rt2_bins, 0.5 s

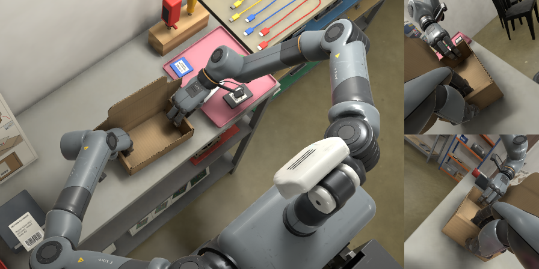R 491 -156 41, 2 18 -98, 9 98 18, 11, tips 17 43 122, 26 71 124, 6 71 124, -14 43 56. L 517 61 34, 0 1 -100, 6 100 1, 3, tips 16 -39 123, 25 -59 124, 6 -59 125, -14 -42 57. Camera 49 386 1544, 22 -33 -92, -66 -74 11

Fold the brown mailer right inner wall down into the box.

0 128 126 129 151 125 129 255 128 127 129 128 128 128 128 128 128 128 128 128 128 128 128 128 128 128 255 128 128 128 128 128 128 128 128 128 128 128 128
